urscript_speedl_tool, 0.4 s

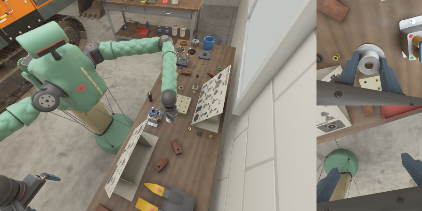R -500 624 19, 0 100 0, -42 0 -91, 110. L 9 815 447, 1 100 0, -65 1 76, 36. Base. Camera 984, -7 83 56, 100 8 0

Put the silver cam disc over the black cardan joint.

speedl(in_tool([0.000, 0.000, 0.000, 0.00, 0.00, 0.00]), a=5) # right
rq_move(0) # right
speedl(in_tool([0.037, 0.208, -0.084, -0.01, 0.00, -0.71]), a=5) # left
rq_move(255) # left
set_base([0.000, 0.000, 0.000])
